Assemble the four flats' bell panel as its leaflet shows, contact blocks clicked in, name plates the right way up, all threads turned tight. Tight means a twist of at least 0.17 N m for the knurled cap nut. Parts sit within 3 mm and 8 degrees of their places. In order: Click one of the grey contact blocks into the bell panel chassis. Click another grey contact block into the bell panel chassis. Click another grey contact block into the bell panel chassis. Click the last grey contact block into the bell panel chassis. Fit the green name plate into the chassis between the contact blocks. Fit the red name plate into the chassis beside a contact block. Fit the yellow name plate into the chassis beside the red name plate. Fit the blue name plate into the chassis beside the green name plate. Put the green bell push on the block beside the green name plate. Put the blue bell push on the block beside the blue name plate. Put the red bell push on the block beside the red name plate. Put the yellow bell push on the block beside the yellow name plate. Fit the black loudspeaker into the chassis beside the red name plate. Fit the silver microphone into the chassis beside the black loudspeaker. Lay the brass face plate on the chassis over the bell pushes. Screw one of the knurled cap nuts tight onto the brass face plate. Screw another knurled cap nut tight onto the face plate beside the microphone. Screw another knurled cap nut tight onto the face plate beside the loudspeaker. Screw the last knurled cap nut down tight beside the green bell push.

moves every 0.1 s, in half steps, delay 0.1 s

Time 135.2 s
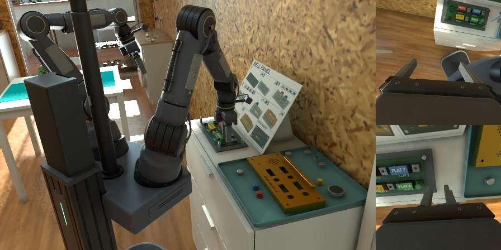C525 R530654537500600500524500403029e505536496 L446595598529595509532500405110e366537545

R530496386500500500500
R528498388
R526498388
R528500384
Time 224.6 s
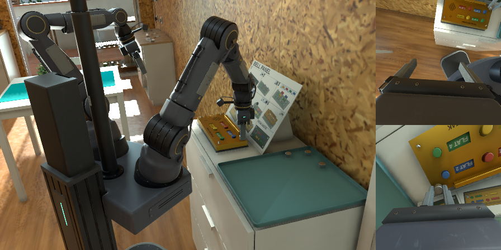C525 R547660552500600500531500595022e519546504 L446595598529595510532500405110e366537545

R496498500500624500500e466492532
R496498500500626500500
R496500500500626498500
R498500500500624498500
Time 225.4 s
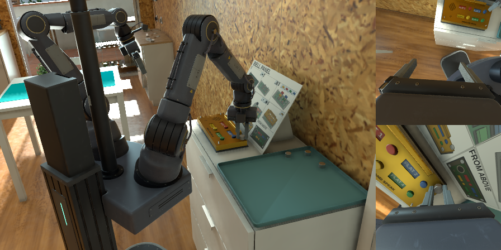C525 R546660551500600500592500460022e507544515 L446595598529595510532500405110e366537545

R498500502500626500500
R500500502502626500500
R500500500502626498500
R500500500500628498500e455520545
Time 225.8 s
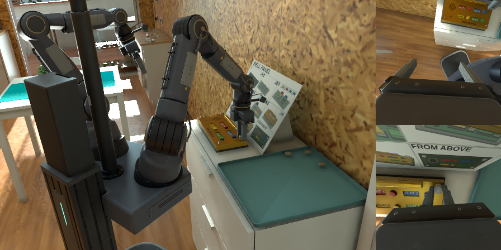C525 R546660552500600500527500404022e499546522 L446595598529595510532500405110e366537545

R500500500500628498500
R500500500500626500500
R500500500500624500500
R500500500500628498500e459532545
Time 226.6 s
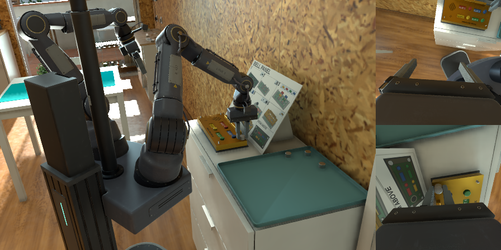C525 R546660552500600500400500495022e484557539 L446595598529595510532500405110e366537545

R500500498500624498500
R498500498500618500510e474542532
R498500498500578500509
R496498498
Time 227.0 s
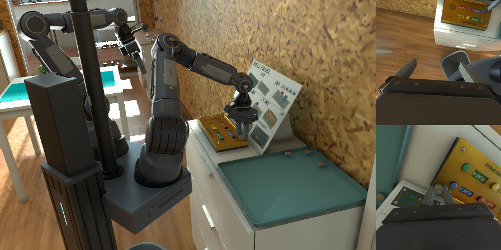C525 R546660552500600500433500574022e478565546 L446595598529595510532500405110e366537545

R496498498500506500500
hold
hold
hold
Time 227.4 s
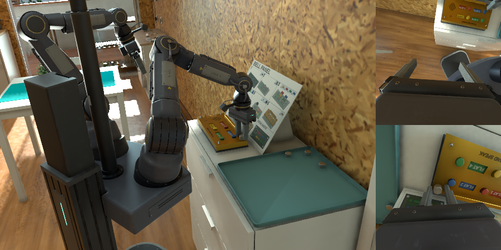C525 R546660552500600500444500583031e476566547 L446595598529595510532500405110e366537545

hold
hold
hold
R500500496
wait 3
R500498500500450500500
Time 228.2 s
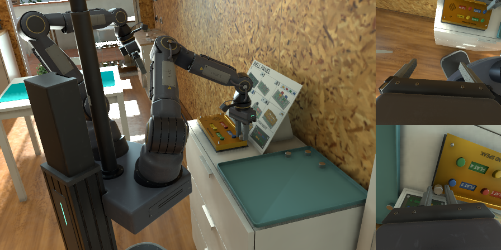C525 R546660552500600500443500582031e477566547 L446595598529595510532500405110e366537545

R502498500500400500500
R502498498500376500500
R500498498500376500500e526464470
R498498498500374500500
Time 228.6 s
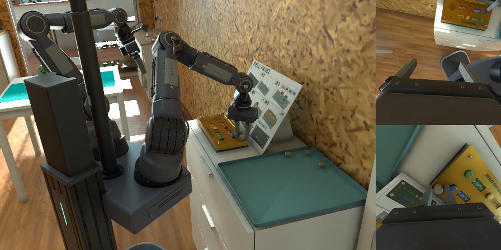C525 R546660552500600500408500540031e480561543 L446595598529595509532500405110e366537545

R498498498500374500500
R500498498500374500500
R500498498500374500500
R500500498500372502500e539474463
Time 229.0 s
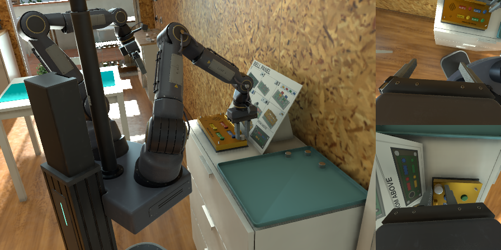C525 R546660552500600500411500454031e487553535 L446595598529595509532500405110e366537545

R498500498500374502500
R498498498500374500500
R498498498500374500500
R500498498500372500500
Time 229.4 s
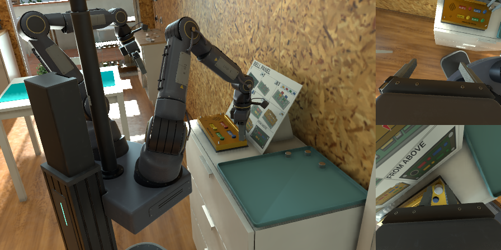C525 R546660552500600500480500402031e495548527 L446595598529595509532500405110e366537545

R500500498500374500500
R500498498500374500500e536492467
R500498498500374500500
R500498500500376500500
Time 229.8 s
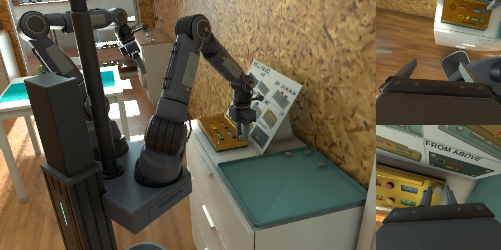C525 R546660552500600500573500431031e505545517 L446595598529595510532500405110e366537545

R498500498500374500500
R498500498500376500500
R498498498500376500500
R500498498498374500500e530504474
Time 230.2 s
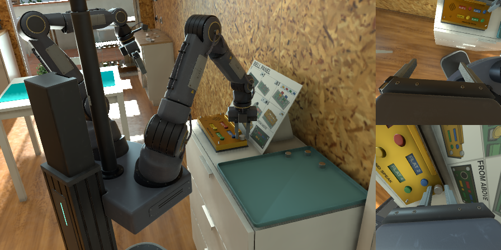C525 R546660552500600500600500502031e511544511 L446595598529595509532500405110e366537545

R500498498500374500500
R498500498500372500500
R498498498500376500500
R500498500500376500500
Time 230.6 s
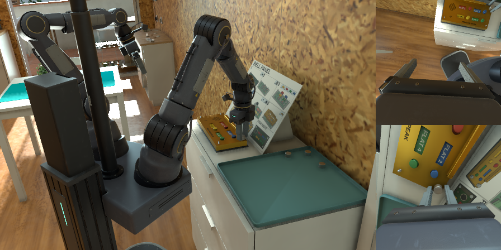C525 R546660552500600500561500580031e518545505 L446595598529595510532500405110e366537545

R500498500500374500500e528508480
R500500498500374500500
R498500498500372500500
R498500498500374500500
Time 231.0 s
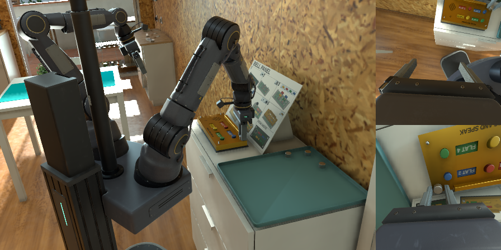C525 R546660552500600500477500597031e523547500 L446595598529595510532500405110e366537545

R498498498500384500469
R498498498500424500500
hold
hold
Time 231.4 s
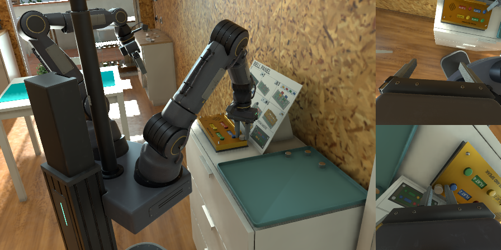C525 R546660552500600500415500552031e528549496 L446595598529595510532500405110e366537545

R500500498
hold
R500500498500508500500
R500500498500550500500
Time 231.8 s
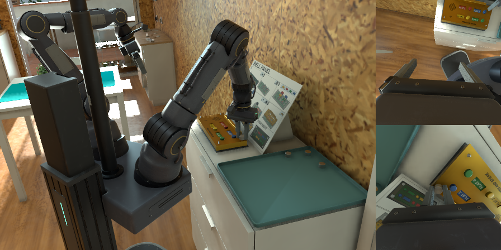C525 R546660552500600500415500552022e528549496 L446595598529595510532500405110e366537545

R500500498500594500500e476490522
R500500500500620500500
R500500500500626500500
R500500500500626500500
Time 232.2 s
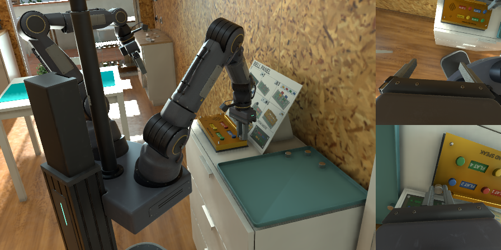C525 R546660552500600500455500589022e525547499 L446595598529595510532500405110e366537545

R500500500500624500500
R500500500500628498500
R500500500500626498500e466492532
R500500500500628498500
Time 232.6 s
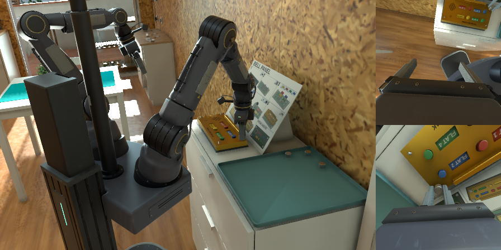C525 R546660552500600500541500591022e520546504 L446595598529595510532500405110e366537545

R500500500500624500500
R500500500500626500500
R500500500500624498500
R500500500500624498500e461500537
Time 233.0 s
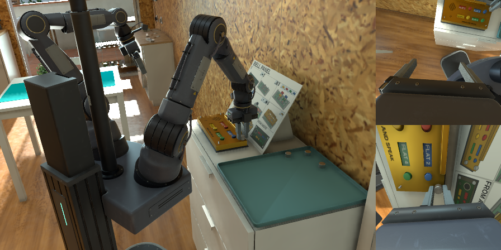C525 R546660552500600500597500524022e513544510 L446595598529595510532500405110e366537545

R500500500500624498500
R500500500500628498500
R500502500500626498500
R500502500500624498500e459510541
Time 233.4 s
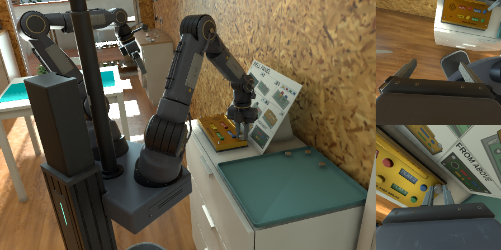C525 R546660552500600499580500440022e505545517 L446595598529595510532500405110e366537545

R500502500500626498500
R500502500500626498500
R500502500500626498500e457520545
R502502500500624498500
